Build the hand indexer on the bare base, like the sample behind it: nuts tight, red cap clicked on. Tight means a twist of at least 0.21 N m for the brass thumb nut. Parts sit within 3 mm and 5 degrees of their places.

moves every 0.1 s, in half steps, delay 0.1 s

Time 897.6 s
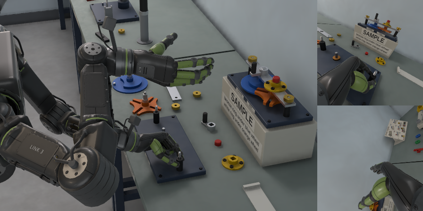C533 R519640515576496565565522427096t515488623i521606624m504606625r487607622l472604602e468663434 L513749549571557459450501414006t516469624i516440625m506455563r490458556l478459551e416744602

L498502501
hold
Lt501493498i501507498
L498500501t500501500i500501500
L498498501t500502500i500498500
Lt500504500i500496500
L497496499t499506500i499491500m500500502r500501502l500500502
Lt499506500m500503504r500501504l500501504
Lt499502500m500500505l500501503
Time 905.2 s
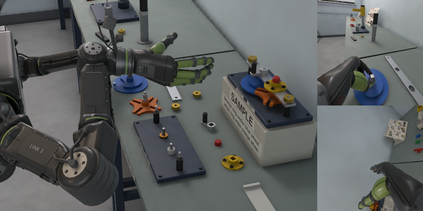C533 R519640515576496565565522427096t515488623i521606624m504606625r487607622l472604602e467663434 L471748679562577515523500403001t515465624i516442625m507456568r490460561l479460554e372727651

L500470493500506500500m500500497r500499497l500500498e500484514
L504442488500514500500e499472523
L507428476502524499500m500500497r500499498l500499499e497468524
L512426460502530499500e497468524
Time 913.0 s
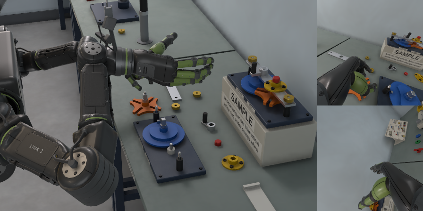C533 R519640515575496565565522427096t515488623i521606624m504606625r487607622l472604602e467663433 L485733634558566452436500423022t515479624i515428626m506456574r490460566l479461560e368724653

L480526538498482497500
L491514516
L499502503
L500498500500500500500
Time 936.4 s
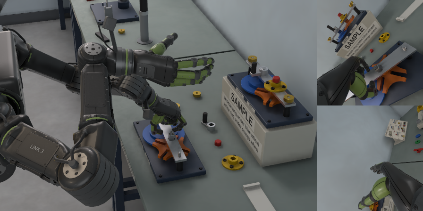C533 R519640515576496565565522427096t515488623i521606624m504606625r487607622l472604602e467663433 L506747580497599514403501475017t518476607i518432608m506455563r490457556l478458551e435723623

L498506501
hold
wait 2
Lt500490496i501510496
Lt500498500i500502500
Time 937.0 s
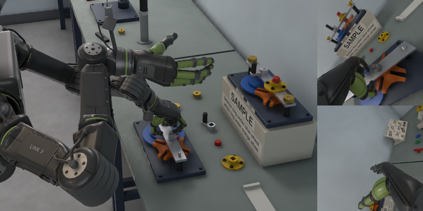C533 R519640515576496565565522427096t515488623i521606624m504606625r487607622l472604602e467663433 L506748580497599514403501475017t518476607i518432608m506455563r490457556l478458551e435723623

L497498502t500502500i500498500
L497496502t500504500i500496500
Lt499507500i499492499m500500502r500501501l500501501
Lt498507500i498492499m500501506r500501502
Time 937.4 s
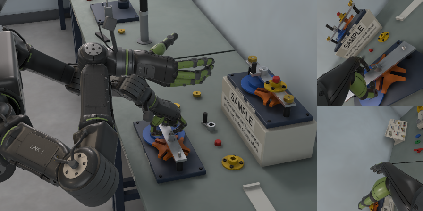C533 R519641515576496565565522427096t515488623i521606624m504606625r487607622l472604602e467663433 L506748580497599514403501475023t517480607i518428608m506455563r490457556l478458551e435723623

Lt499503499i499495499r500502506l501502505
Li499499500m500500506r500501504l501501504
L498494501m500500506r500501507l501502504
L501472509500498500500l501502503
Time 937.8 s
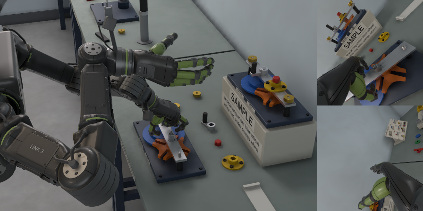C533 R519640515576496565565522427096t515488623i521606624m504606625r487607622l472604602e467663433 L506747580497599514403501475028t517483607i516423607m506456571r490459562l479461556e435723623

L506448520499496498500m500500503r500501504
L515442543497496499500r500500502l500500502
L521450566496494501500m500500501
L527462578494492499500
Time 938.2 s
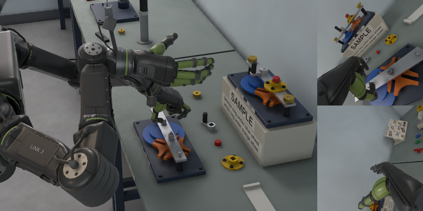C533 R519640514576496565565522427096t515488623i521606624m504606625r487607622l472604602e467663433 L509737589497599512404500472028t517483607i516423608m506456574r490460566l479462558e437718627

L530474586496490498500l500499501
L529484589496490498500e492478537
L530494586496492498500
L527504578496492498500
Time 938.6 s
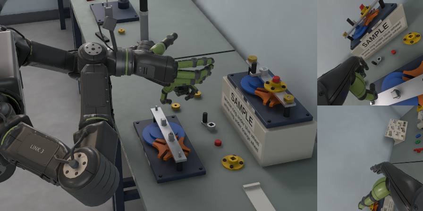C533 R519641515576496565565522427096t515488623i521606624m504606625r487607622l472604602e467663433 L515733606497600509406500466028t517483607i516423608m506456574r490460566l478461559e436714633

L522510565496494498500
L512508538
L502502513
hold
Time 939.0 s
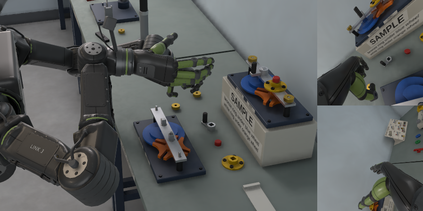C533 R519640515576496565565522427096t515488623i521606624m504606625r487607622l472604602e467663433 L520735617497600507407500463028t517483607i516423608m506456574r490460566l478461559e434713637

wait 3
Lt500501501i500499502
Lt501505508i499493510
Lt503513515i498482516
Lt498523515i499477513
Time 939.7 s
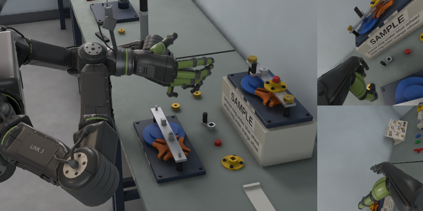C533 R519640515576496565565522427096t515488623i521606624m504606625r487607622l472604602e467663433 L520735617497600507407500463033t517486611i515418615m506456574r490460566l478461559e433713637

Lt497522509
Lt498516502
Lt499507499i500495499
Li501496499
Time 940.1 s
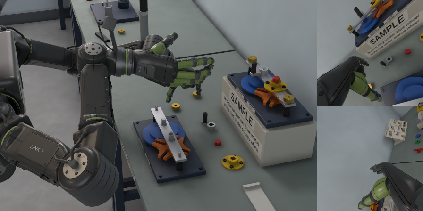C533 R519640515576496565565522427096t515488623i521606624m504606625r487607622l472604602e467663433 L520735617497600507407500463068t516511624i515398624m506456574r490460566l478461559e433713637

hold
hold
L508502526499496498500t500496501i500504501
L517508554498494497500t500483501i500519502
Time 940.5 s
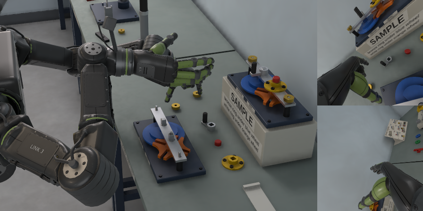C533 R519640515576496565565522427096t515488623i521606624m504606625r487607622l472604602e467663433 L520735617497600507407500462071t515512623i516394623m506456574r490460566l478461559e433713637

L524510574496494498500i499519502
L526512581496492498500t500487500i500515501
L528516583496492498500t500487500i500513500
L529520582496492498500t500494500i500503500
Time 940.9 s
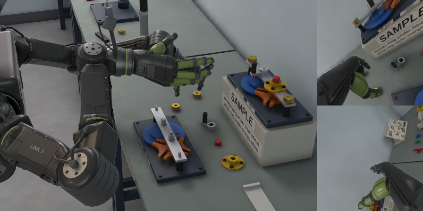C533 R519640515576496565565522427096t515488623i521606624m504606625r487607622l472604602e467663433 L526738633498600504410500457044t515494624i515414625m506456574r490460566l478461559e433710640

L527524578498492497500t500485499i500512499m500500498r500500498l500500499
L525530572497492495500t500496500i500504500m499500500r500501500l501500500
L518534555498492497500t500497500
L512532538499494498500t500496500i500506500m500500501r500500501
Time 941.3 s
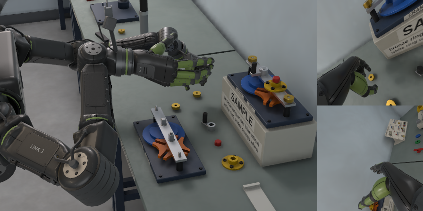C533 R519640515576496565565522427096t515488623i521606624m504606625r487607622l472604602e467663433 L533745650499600501412500452027t515483624i515424625m506456573r490460565l479461559e436708639

L505518518t500500501i500499500
L501504504
Lt500502500
hold
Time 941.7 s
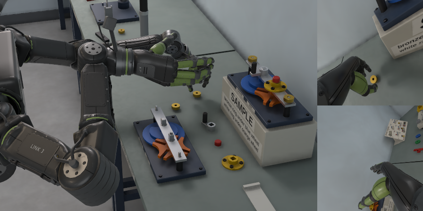C533 R519640515576496565565522427096t515488623i521606624m504606625r487607622l472604602e467663433 L534748654500600501413500450028t515483625i515424625m506456574r490460566l479461559e436708638

hold
hold
L498516511499500498500
L496532519
L497540517
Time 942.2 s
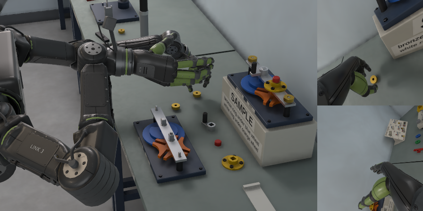C533 R519640515576496565565522427096t515488623i521606624m504606625r487607622l472604602e467663433 L534751655500600501413501450028t515483624i515423625m506456574r490460566l479461559e436708638

L498536508
L497520502
hold
hold
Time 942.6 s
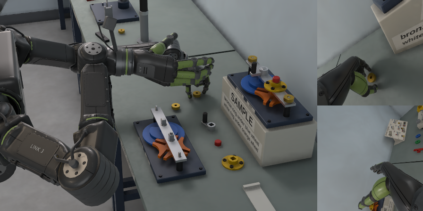C533 R519640515576496565565522427096t515488623i521606624m504606625r487607622l472604602e467663433 L534758657500600501413500450028t515483624i515423625m506456574r490460566l479461559e436710637

L498498501
hold
hold
hold
hold
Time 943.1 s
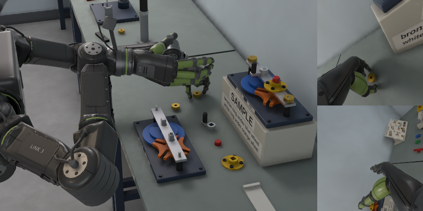C533 R519640515576496565565522427096t515488623i521606624m504606625r487607622l472604602e467663433 L534757657500600501413501450028t515483624i515423625m506456574r490460566l479461559e436710637

hold
L496496498
hold
L497498499
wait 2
Lt500494500i500505500
hold
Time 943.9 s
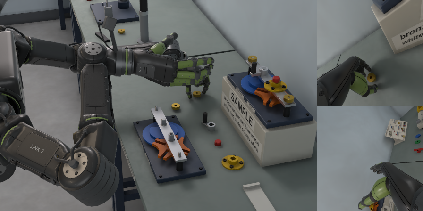C533 R519640515576496565565522427096t515488623i521606624m504606625r487607622l472604602e467663433 L534757657500600501413501450028t515483624i515423625m506456574r490460566l479461559e436710637

Li500505500
Lt500496500i500505500
Lt500496500i500505500
Li500505500
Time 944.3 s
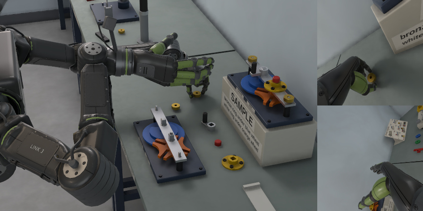C533 R519640515576496565565522427096t515488623i521606624m504606625r487607622l472604602e467663433 L534757657500600501413501450018t515477624i515430625m506456574r490460566l479461559e436710637

Lt500496500i500505500
Lt500496500i500505500
Lt500498499i500503499
Lt500494498i500507498m500500498r500500498l500500499
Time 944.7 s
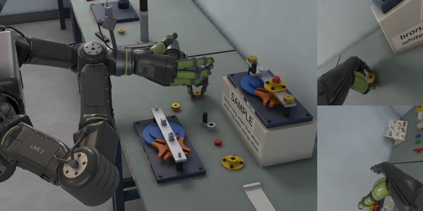C533 R519640515576496565565522427096t515488623i521606624m504606625r487607622l472604602e467663433 L534757657501600501413501450014t515474625i515433626m506456574r490460566l479461559e436710637

Lt500489497i501511497m500500497r500500497l500500497
Lt501489497m500500497
Lt501488497i502511497m500500497r500500497l501500497
Lm500500497r500500497l501499498
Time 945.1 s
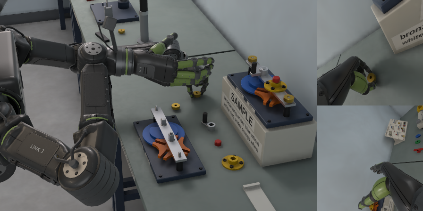C533 R519640515576496565565522427096t515488623i521606624m504606625r487607622l472604602e467663433 L534757657500600501413501450013t515473624i515434625m506456571r490460563l479461556e436710637

Lt501489498m500500497l501499498
Lm500500497r500500497l500500498
hold
L495480496500502500500m500500497r500499497l500500498
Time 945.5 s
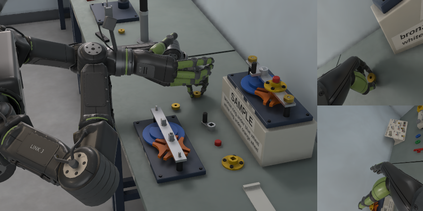C533 R519640515576496565565522427096t515488623i521606624m504606625r487607622l472604602e467663433 L534757657500600501413501450013t515474624i516434625m506456567r490460560l479460554e436710637

L490450490500506500500e489488520
L479428476501512497500m500500497r500499498l500499498
L465422459500518500500
L452430443500522500500m500499498r499499499l500499499
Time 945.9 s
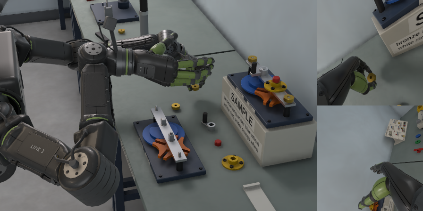C533 R519640515575496565565522427096t515488623i521606624m504606625r487607622l472604602e467663433 L531747653501600501410502456013t515474624i516434625m507456564r490459557l479460552e433709641

L445442433500524500500
L440454427498524501500
L439464421498524501500r500499499l500499499
L438474419499524503500
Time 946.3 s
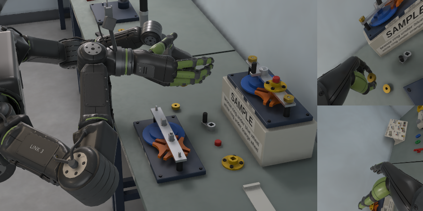C533 R519640515576496565565522427096t515488623i521606624m504606625r487607622l472604602e467663433 L517734636502600501403502474014t515474624i516434625m507455563r490458557l478459551e423712648

L435482419499524503500
L435490419498524501500
L435496419498524501500e478510507
L444504429498520501500
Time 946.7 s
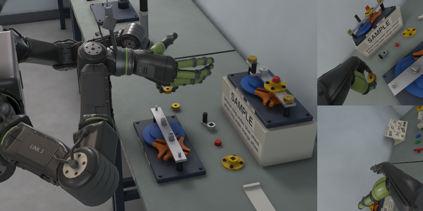C533 R519640515575496565565522427096t515488623i521606624m504606625r487607622l472604602e467663433 L503732618502600501400502492014t515474624i516434625m507455563r490458556l478458551e417715650

L459516448498514501500
L474518469498510501500
L489508488
hold
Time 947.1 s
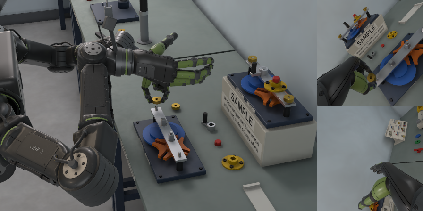C533 R519640515576496565565522427096t515488623i521606624m504606625r487607622l472604602e467663433 L497735610501600500400501500014t515474624i516434625m507455563r490458556l478458551e414717650

L497498499
L497498499
L497500499
L498504501
L498508501
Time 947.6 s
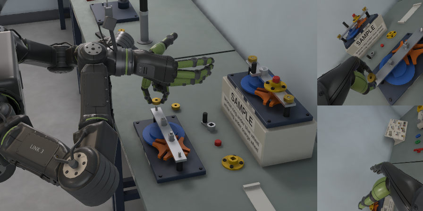C533 R519640515576496565565522427096t515488623i521606624m504606625r487607622l472604602e467663433 L497736610501600500400501500014t515474624i516434625m507455563r490458556l478458551e414717650

L498508501
L498508501
L497508499
L497508499
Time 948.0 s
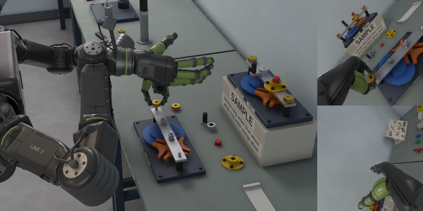C533 R519640515576496565565522427096t515488623i521606624m504606625r487607622l472604602e467663433 L497738610501600500400501500014t515474624i516434625m507455563r490458556l478458551e413718650

L497508499
L498508501
L498508501
hold
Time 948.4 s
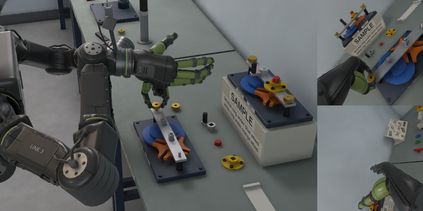C533 R519640515576496565565522427096t515488623i521606624m504606625r487607622l472604602e467663433 L497740610501600500400501500014t515474624i516434625m507455563r490458556l478458551e412719650

L497502499
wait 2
Lm500500501
Lt500500499i500500499m500500502r500500502l500500501
Lt500505500i500495500m500500503r500501502l500501502
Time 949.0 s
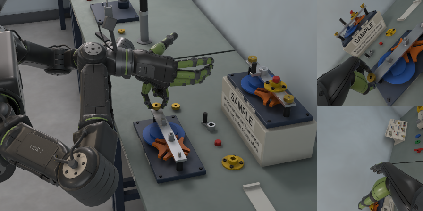C533 R519640515576496565565522427096t515488623i521606624m504606625r487607622l472604602e467663433 L497740610501600500400501500014t515474624i515434625m507455564r490458556l478458551e412719650

Lr500501503
Lt501503500i499497500m500500502l501501502
Lt502501500i499499500m500500502r500500502
Ll501500502
Lt501497500i500503500m500500502r500500502
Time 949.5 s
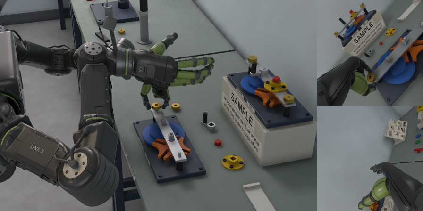C533 R519640515576496565565522427096t515488623i521606624m504606625r487607622l472604602e467663433 L497741610501600500400501500020t517478624i515430625m507455567r490459560l479459554e412719650

L498498501t500491499i501509499
Lt500485498i502515498
Lt497486497i502515497m500500501
Lt497487497
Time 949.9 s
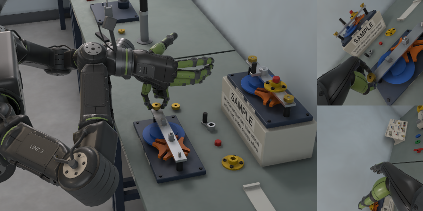C533 R519640515576496565565522427096t515488623i521606624m504606625r487607622l472604602e467663433 L497741610501600500400501500013t517474624i515434625m507455568r490459561l479459555e412719650

Lt496487497i503514496l500500501
Lt496486497i504514496r500500501
Lt495485497i505514496
Lt495483497i505515496m500500501
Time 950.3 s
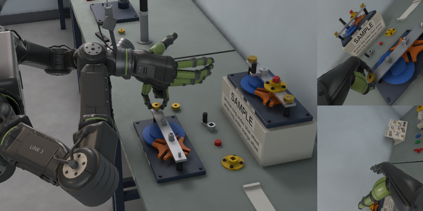C533 R519640515576496565565522427096t515488623i521606624m504606625r487607622l472604602e467663433 L497741610501600500400501500013t513474624i518435625m507455569r490459562l478459556e412719650

Lt496482497i504515496
Lt498482497i502516496
Lt500482498i500515496
Lt495495500i504503500
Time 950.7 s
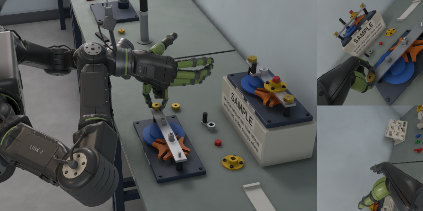C533 R519640515576496565565522427096t515488623i521606624m504606625r487607622l472604602e467663433 L497741610501600500400501500007t503470625i527440625m507455570r490459562l478459556e412719650

Lt495498500i504500500
Lt495500499i505497500
Lt498502499i502496499
Lt506506500i496492500
